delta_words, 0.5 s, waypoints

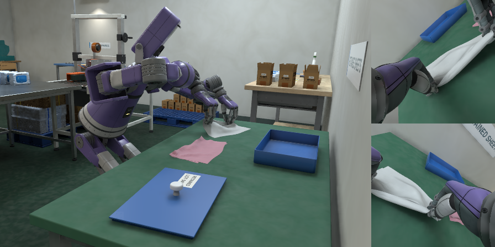R 121 328 1390, 3 100 -2, 75 -3 -66, 0, tips 14 35 126, 23 48 125, 3 48 126, -13 47 122. L 229 367 1537, 4 100 -4, -75 5 66, 0, tips 14 -37 126, 17 -49 125, 4 -47 126, -13 -47 122. Base. Camera 386, 1 24 97, 100 -3 0

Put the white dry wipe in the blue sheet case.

R up 1t503530488i496486493m502492496r500501500 L up 40 near 1 tipaway 0t504471489i502514495m500507496r500499500 B500500500
